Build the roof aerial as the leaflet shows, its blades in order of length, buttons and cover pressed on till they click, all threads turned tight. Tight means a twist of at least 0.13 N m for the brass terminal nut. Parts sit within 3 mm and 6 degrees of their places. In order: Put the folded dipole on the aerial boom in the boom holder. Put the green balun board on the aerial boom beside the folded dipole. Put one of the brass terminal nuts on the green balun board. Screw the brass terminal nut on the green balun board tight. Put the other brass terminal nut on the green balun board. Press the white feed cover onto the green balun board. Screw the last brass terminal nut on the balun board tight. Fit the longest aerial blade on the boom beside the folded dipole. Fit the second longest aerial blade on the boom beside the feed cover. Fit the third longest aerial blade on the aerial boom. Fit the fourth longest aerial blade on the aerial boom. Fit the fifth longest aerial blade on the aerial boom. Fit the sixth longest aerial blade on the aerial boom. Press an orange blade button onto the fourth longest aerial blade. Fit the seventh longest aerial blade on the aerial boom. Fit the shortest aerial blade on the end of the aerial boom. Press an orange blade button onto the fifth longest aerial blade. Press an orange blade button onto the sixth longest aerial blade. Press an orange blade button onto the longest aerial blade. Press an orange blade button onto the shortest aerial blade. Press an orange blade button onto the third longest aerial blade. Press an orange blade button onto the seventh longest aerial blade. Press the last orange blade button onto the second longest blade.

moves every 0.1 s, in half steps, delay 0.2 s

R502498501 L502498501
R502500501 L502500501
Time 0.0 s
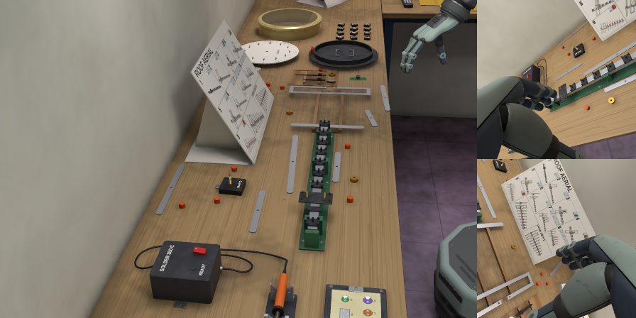C531 R590622692501600500403501474081t513490603i518589604m503590605r489590602e672565671 L598636573499600501597500526081t513510603i518411604m503411605r489410602e688573559

Re494494498 Le494496498
Re491486494 Le493488495
Re490480494 Le490482494
Re488476493 Le488480493
Re486474492 Le486476492
Re484470492 Le486474492
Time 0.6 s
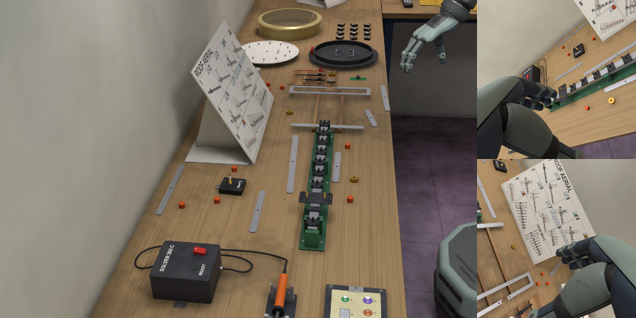C531 R590622692501600500403501474081t513490603i518589604m503590605r489590602e671563670 L598636573500600501597500526081t513510603i518411604m503411605r489410602e687571559

Re482470491 Le486474492
Re483472493 Le486476492
Re484474496 Le485478494
Re484476496 L504498501e487480495
Re486482497 Le489484496
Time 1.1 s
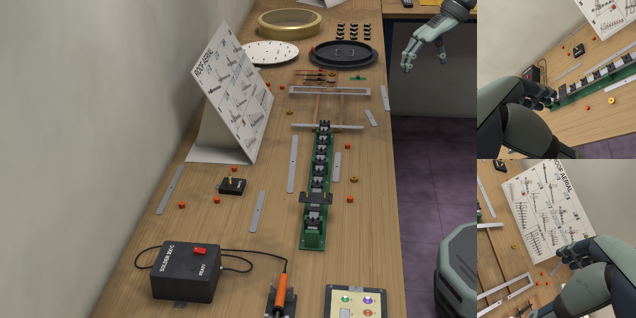C531 R590622692501600500403501474081t513490603i518589604m503590605r489590602e667555668 L598636573500600501597500526081t513510603i518411604m503411605r489410602e684564557

hold
R502498501e494494500 Le494496500
hold
hold
hold
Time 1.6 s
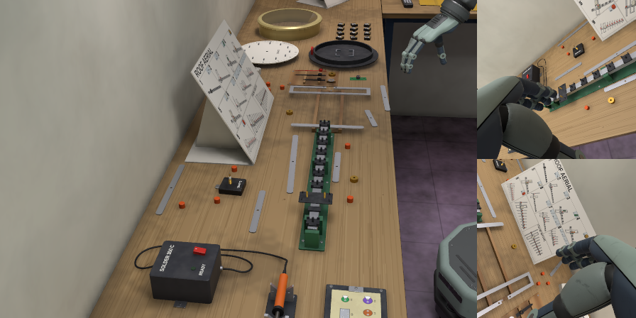C531 R590622692501600500403501474081t513490603i518589604m503590605r489590602e665550667 L598636573500600501597500526081t513510603i518411604m503411605r489410602e682560556

hold
hold
Re508492514
Re517484528
R504498501e519482533
Re514486525
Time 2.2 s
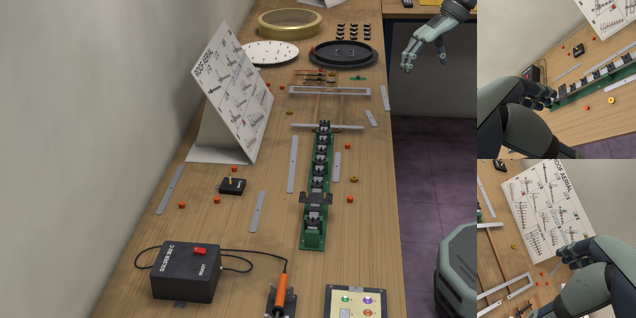C531 R590622692501600500403501474081t513490603i518589604m503590605r489590602e666549668 L598636573500600501597500526081t513510603i518411604m503411605r489410602e682560556

hold
hold
hold
hold
hold
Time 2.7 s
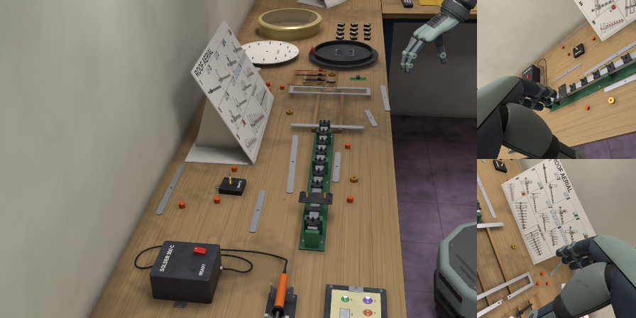C531 R590622692501600500403501474081t513490603i518589604m503590605r489590602e669546673 L598636573500600501597500526081t513510603i518411604m503411605r489410602e682560556

B502501497
B507505489
B515510477
B524515464
B532519454
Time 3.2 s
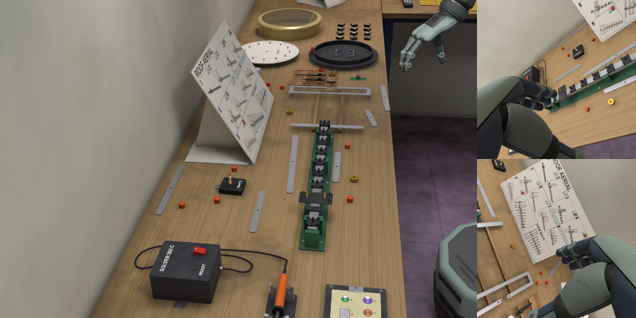C531 R590622692501600500403501475081t513490603i518589604m503590605r489590602e668546673 L597636573499600501597500525081t513510603i518411604m503411605r489410602e680560555

B538522445
B544525436
B548528430
B550529427
B552529423
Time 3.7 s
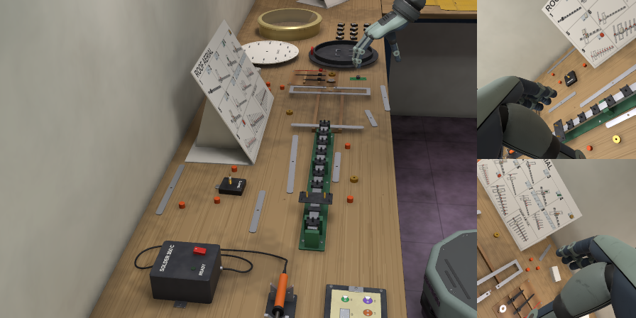C531 R585622702501600500400501494081t513490603i518589604m503590605r489590602e658546668 L569636583500600501600500506081t513510603i518411604m503411605r489410602e648560551

B552529423
B551529426
B548528430
B544525436
B539522442
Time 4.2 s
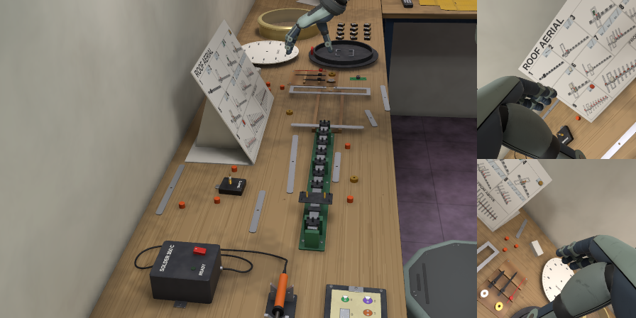C531 R582622717501600500403501522081t513490603i518589604m503590605r489590602e643546664 L533636608500600501598500478081t513510603i518411604m503411605r489410602e600560555

B532519452
B525515462
B517511474
B509506486
hold
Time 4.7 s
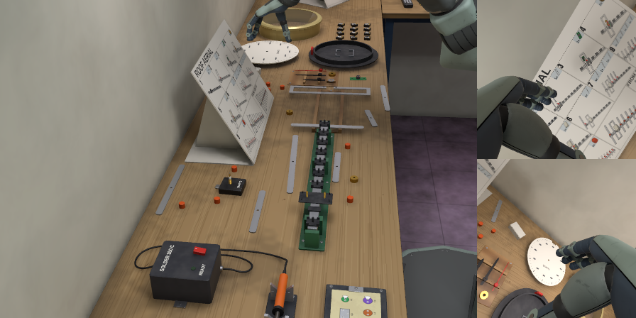C531 R582622729501600499409501542081t513490603i518589604m503590605r489590602e632546664 L512637632500600501591500459081t513510603i518411604m503411605r489410602e567559566

hold
hold
hold
hold
hold
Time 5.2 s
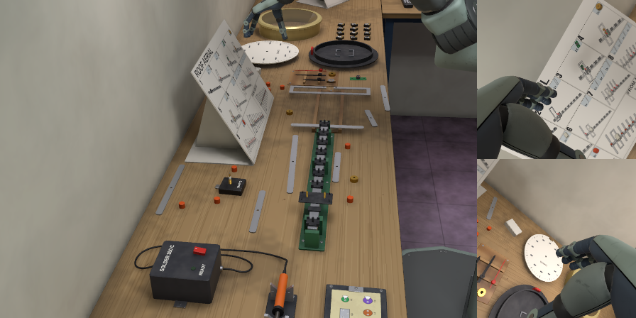C531 R583622730500600499410500544081t513490603i518589604m503590605r489590602e631546664 L512636635500600501590500457081t513510603i518411604m503411605r489410602e564559567

hold
hold
hold
hold
Lm500501500
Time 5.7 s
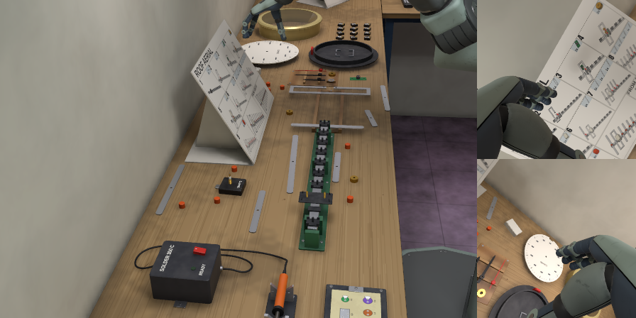C531 R583622730500600499410501544081t513490603i518589604m503590605r489590602e631546665 L511636635500600501590500457081t513510603i518411604m503411605r489410602e563560568

Li498500500m500513500r500507501
Li497500500m500540488r500532497
Li496500500m501546471r501553476
Li497500500m502535461r502546460
Lm502515469r501523459
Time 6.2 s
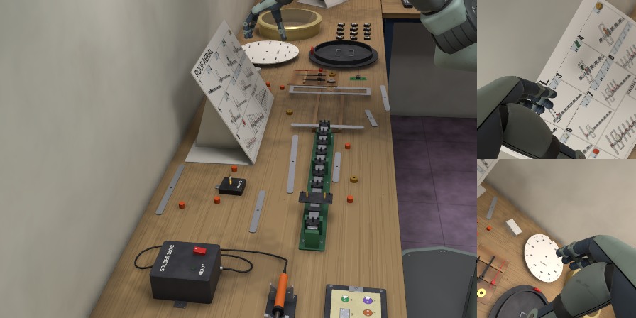C531 R583622731500600499410501544081t513490603i518589604m503590605r489590602e630546665 L511636635500600501590500457078t513510603i516411604m503428604r489421603e563560568

hold
hold
Lr501500497
Rm500499500
Ri498500500m500487500r500493501 Lr500500499
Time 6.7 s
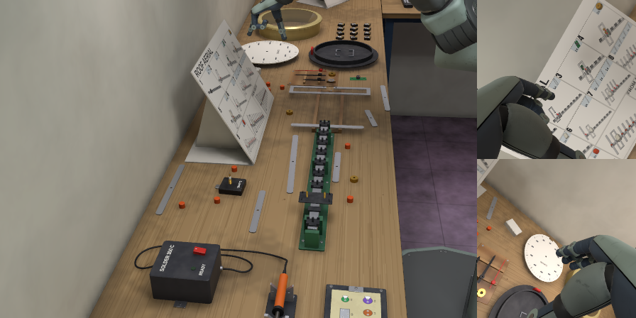C531 R583622730500600499410501544081t513490603i518589604m503590605r489590602e631546665 L511636635500600501590500457061t513510603i513411604m505463563r491467557e563560568

Ri497500500m500460488r500468497
Ri496500500m501454471r501447475
Ri497500500m502465461r502455458
Rm502485469r501477462
Rr501495479
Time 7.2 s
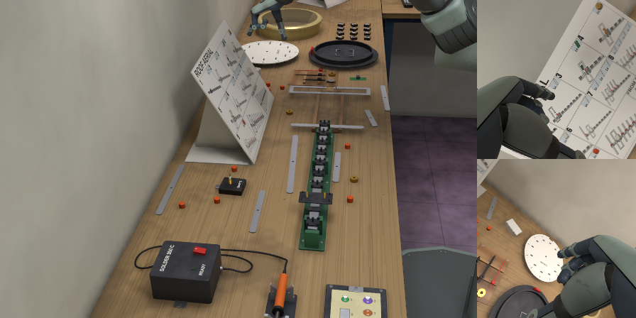C531 R583622730500600499410501544065t513490603i514589604m504545586r491545589e630546665 L511636635500600501590500457061t513511603i513411604m505463563r491467556e563560568

hold
Rr501500495
R503508497500492500500t500503501i500497501r500501496 L506492502500502500500t500497501i500503501
R507524494500476500500t500507501i499494501 L513482511500508500500t500493501i500506501
R509542493500458500500t500510501i500491501 L526478527500516500500t500491499i499509498
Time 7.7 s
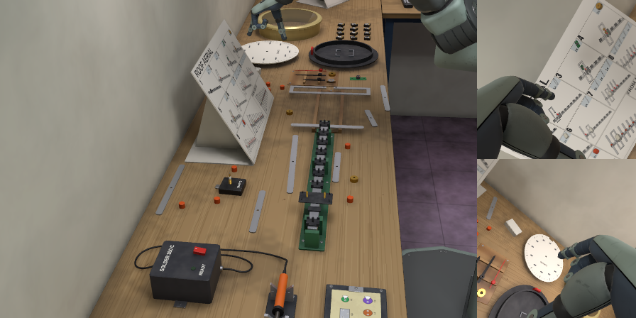C531 R583622730500600499410501543061t513490603i513589604m505537563r492533557e630546665 L511636635500600501590500456061t513511603i513411604m505463563r491467556e563560568

R512558492500444500500t500511500i500490500 L541482542500520500500t500490494i500510493
R513566490500436500500t500510500i500490500 L556488559500526500500t500490489i500510489
R513570488500432500500t500510500i500490500 L566494571500530500500t500490488i500509489
R513570488500432500500t500511500i500489500 L574496581500534500500t500490491i500509493
R512568485500430500500t500512500i500489500 L580498585500538500500t501489496i501509497
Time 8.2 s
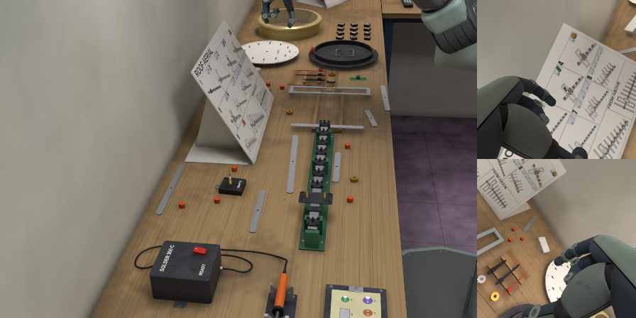C531 R585636728501600500400501498039t513504604i513574605m505537563r491534555e630548680 L521632646500600501581500441038t513495597i513427596m505463563r491467556e566557570

R512568485500430500500t500510500i500489500 L582500586500538500500t501489498i501510499
R511568487500432500500t500508500i500495500 L582500586500538500500t501496500i501505500
R513568490500432500500t500501500i500496500 L583502589500540500500t500499500i500504500
R512570492500432500500i499500500 L581508588503540499500i500502500e502518561
R511570494500432500500t501511497i501488497m500500499r500500499 L576530579503540499500t500499500e493530562
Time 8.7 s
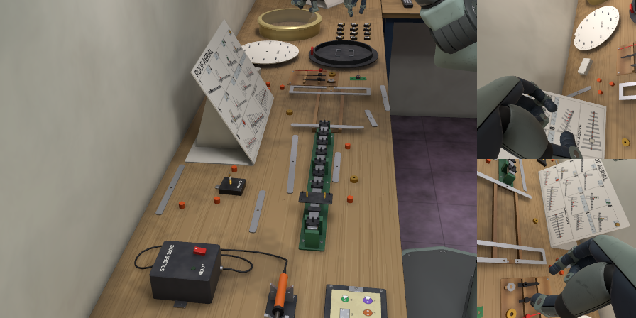C531 R588653725501600500418500443018t513518605i513560605m505537563r491534555e625560701 L540632668500600500558500419018t514482591i514440591m505463563r491467556e569556584

R509568495500432500500t500501500i500499500m499500500r500499500e473570541 L566560567500538500500t500497500e488542564
R507572498502438501500t500507499i501493499r500499500e475572537 L551586550500538500500t500495498i501506498m500500499r500500499e478554560
R507580505501450503500t499497501i499505501r500500501 L531604531501540498500t500499500i500501500m499500500
R508586507500466500500 L519616518503540499500t500497499i500502499
R508588512500484500500 L513620510503538499500t500500501i499497501
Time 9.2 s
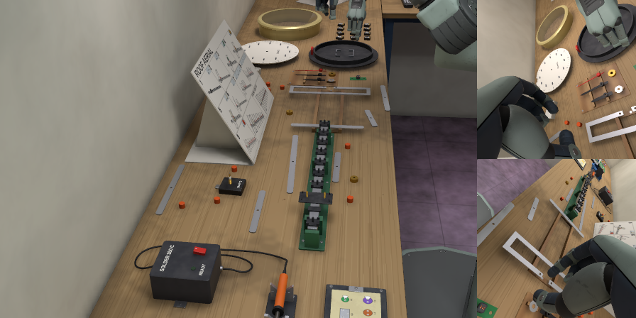C531 R591675725500600500472500404010t513523604i513554604m505537562r491533555e617579713 L560647689500600499521500402013t514479590i515444591m505463562r491467555e568565600

R508580512 L512618507502538501500r500500501
R509568510t500499500 L514620508500536500500i500498501
R508550507 L513612510500526500500t500501500
R506534502 L510598508502512501500
R504520500 L509584504
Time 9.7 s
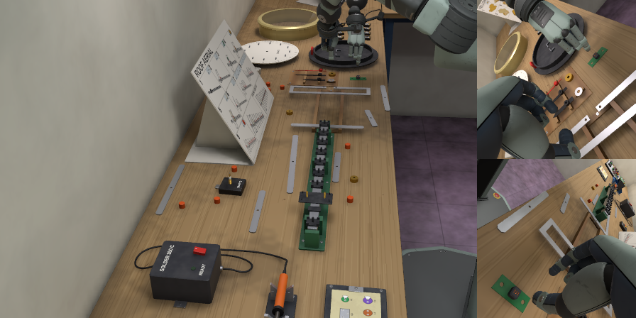C531 R592696728500600499483499401014t512521604i513558605m505537563r491534556e614598720 L563677693500600500488500401014t514479591i514442592m505463562r491467556e560586612

L507568503m501500500
L506552502500500500500
R501498496 L504536501
L504522500
hold
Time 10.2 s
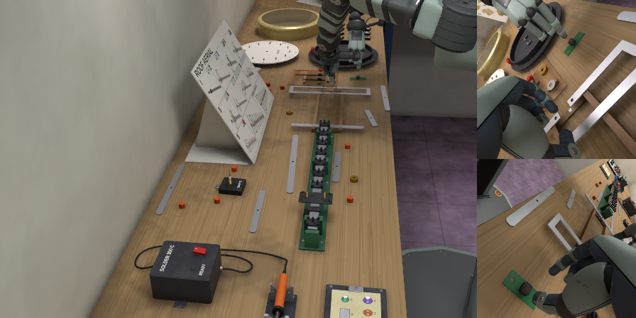C531 R593701729500600500483500402015t512520604i513558605m505537563r491534556e614603721 L565700695500600500482500402015t514480591i514442592m505463562r491467556e560603618

hold
hold
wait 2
R502496494 L500496496
hold
hold
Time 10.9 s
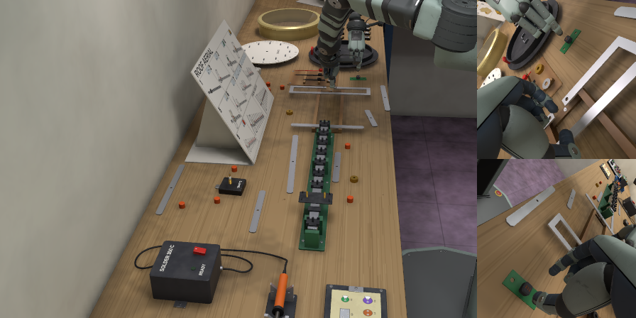C531 R593701729500600500483500402015t512520604i513558605m505537563r491534556e614603721 L565702695500600500483500402015t514480591i514442592m505463562r491467556e560606619

L501498496
hold
L501500498
L498506499
L496514500
L493520502
L493522502
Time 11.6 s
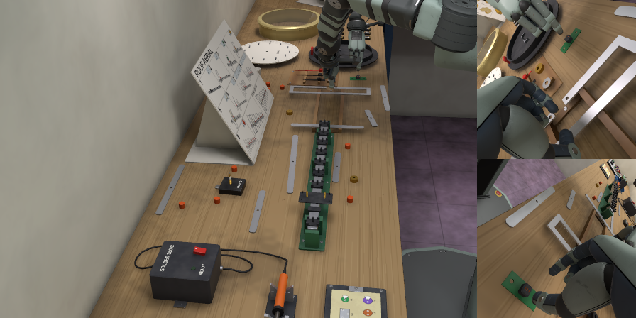C531 R593701729500600500483500402015t512520604i513558605m505537563r491534556e614603721 L565702695500600500483500402015t514480591i514442592m505463562r491467556e560606619

L496522500
L499518497
L501514496
L501510498
hold
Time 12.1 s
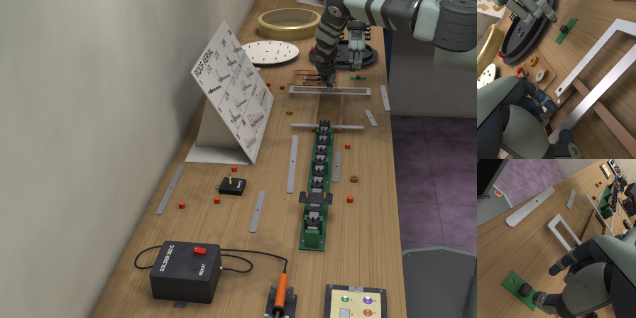C531 R593701729500600500483500402015t512520604i513558605m505537563r491534556e614603721 L563708696500600500482500402015t514480591i514442592m505463562r491467556e560612620

hold
hold
Lt501496500i500504500
Lt501495500i500505500
Li500505500
Li501505500
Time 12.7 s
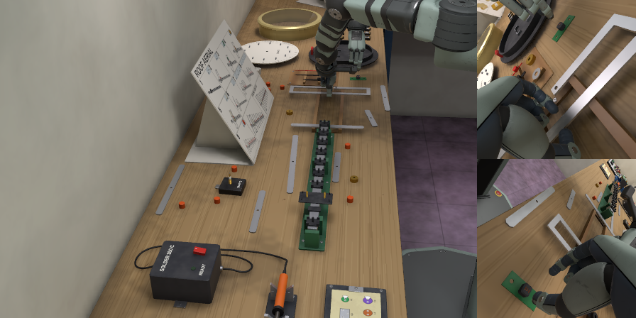C531 R593701729500600500483500402015t512520604i513558605m505537563r491534556e614603721 L563710696500600500482500402012t514478591i514444592m505463562r491467556e560613621

Li501505500
Lt500498500i501505500
Lt500498500i501505500
Lt500497500i500505500
Lt500499500
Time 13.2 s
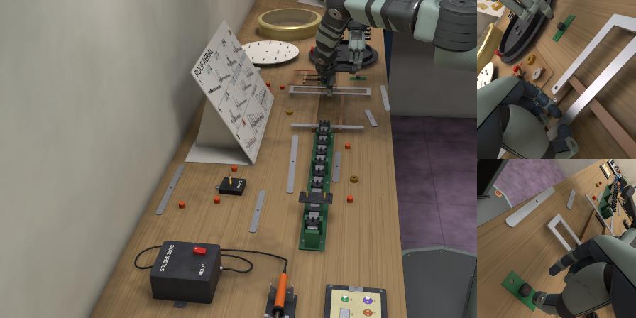C531 R593701729500600500483500402015t512520604i513558605m505537563r491534556e614603721 L563710696500600500483500402004t515474591i516451592m506463562r491467556e560613621

Lt500499498i500502498r500500499
Lt500497497i501504497m500500497r500500498
Li501503497r500500497
Lt500494498i501505498
Lt500493498i501506498m500500497r500500498
Lr500500498
Li501506497m500500497r500500498
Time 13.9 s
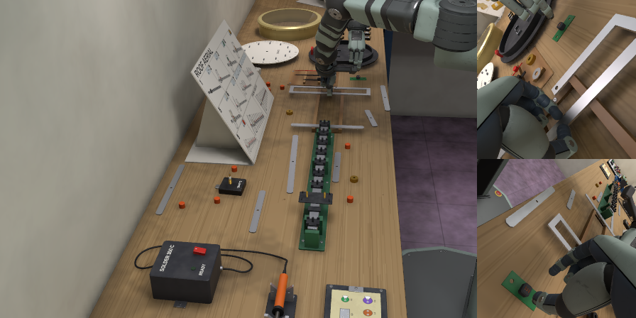C531 R593701729500600500483500402015t512520604i513558605m505537563r491534556e614603721 L563710696500600500483500402003t515474590i516453592m506463560r491467553e560613620

hold
R501502498 Lm500500497r500500498
R503512499500496500500
R504520501502494501500
R504524501503494499500 Lm500499498r500499498
R502524501501494498500
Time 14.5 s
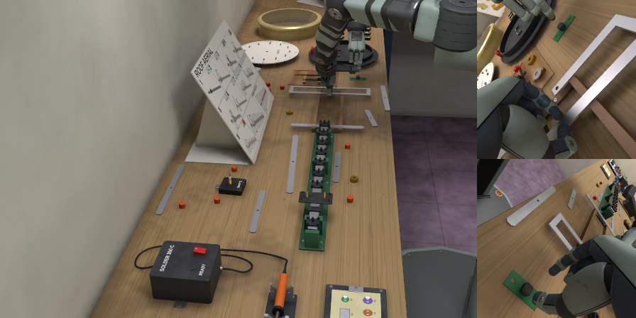C531 R593702729500600500483500401015t512520604i513558605m505537563r491534556e614604721 L563710696500600500483500402003t515473591i516453592m506463555r491466550e560613620

R503522499500496500500
R503516499
R501512498 Lr500499499
R501506496
hold
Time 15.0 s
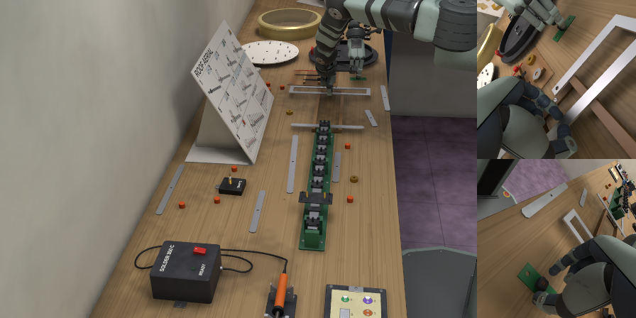C531 R594709730500600500488500401015t512520604i513558605m505537563r491534556e614610722 L563710696500600500483500402003t515473591i516453592m506462553r491465548e560613620

R501498496
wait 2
Rt500503500i500498500m501500500
Rt500505500i500496500
hold
Rt500504500i500496500
Rt500504500i500496500
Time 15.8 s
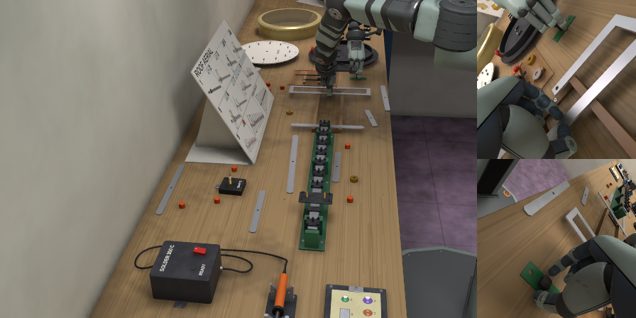C531 R594710730500600500488500401013t512522604i513558605m505537562r491534556e614611722 L563710696500600500483500402003t515473591i516453592m506462553r491465547e560613620

Rt500504500i500496500
Rt500504500i500496500
Rt500500499i500499500
Rt501504499i501496499m500500499r500500499
Rt501508497i502492497m500500497r500500497
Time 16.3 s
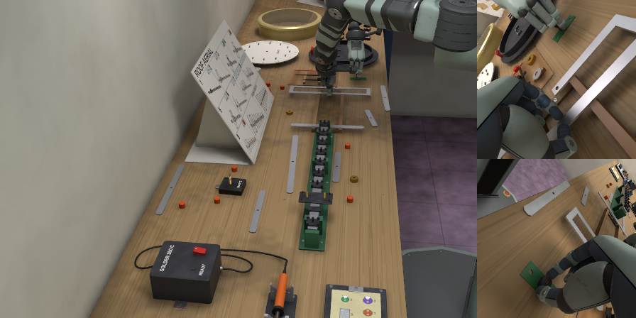C531 R594710730500600500488500401004t513528605i513552605m506537562r491534556e614611722 L563710696500600500483500402003t515473591i516453592m506462553r491465547e560613620

Rt501511497i502490497
Rm500500497
Ri501490497m500500497r500500498
Rr500500498
Rm500500497r500500498
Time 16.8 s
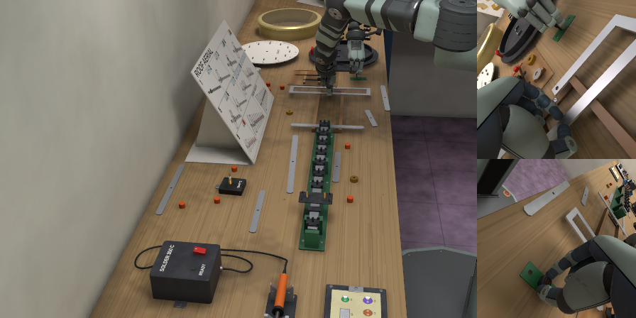C531 R594710730500600500488500401003t513529604i514551605m506537560r491534553e614611722 L563710696500600500483500402003t515473591i516453592m506462553r491465547e560613620

Rr500500498
hold
R501492496m500500498r500501498 L501494496
R501484496 L501486496
R501468496 L499468497e491486490
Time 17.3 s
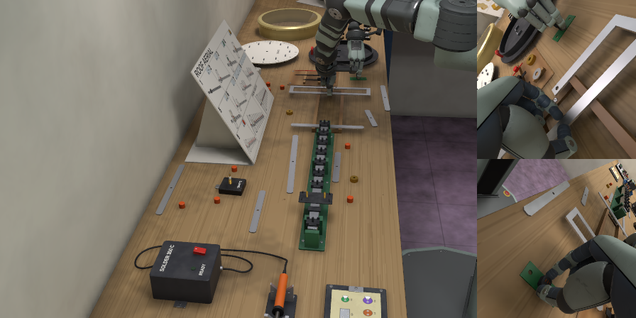C531 R594710730500600500488500401003t513529604i513551605m506537556r491534550e614611722 L563710696500600500483500402003t515473591i516453592m506462553r491465547e560613620

R501452496m500501498r500501498 L499448497e492468488
R500436496 L500430496
R501424496 L500416489
R501422496 L496416466
R502428494 L490430434
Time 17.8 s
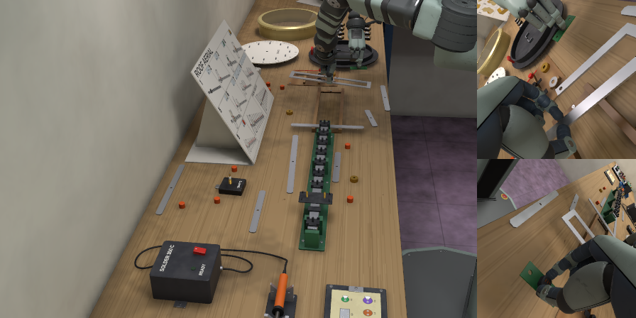C531 R593698730500600500488500401003t513529604i513551605m506538553r491536547e613602720 L563697696500600500483500402003t514473591i516453593m506462553r491465547e559605618

R500442494e516458498 L485454408
R500458496e518470503 L482476394
R501474496e514486508 L480490391
L481496389
L481498389
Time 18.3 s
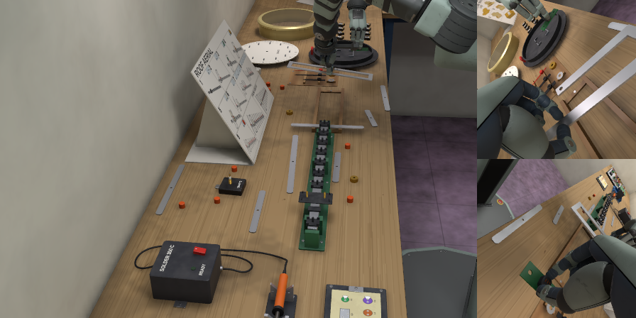C531 R593682729500600500488500401003t513529604i513551605m506538553r491536547e616588718 L559684675500600500483500402003t514473591i516453593m506462553r491465547e553587603

L482500388t502494498r500499500
L481500389e485492408
L481498389
L480498387
L482498388
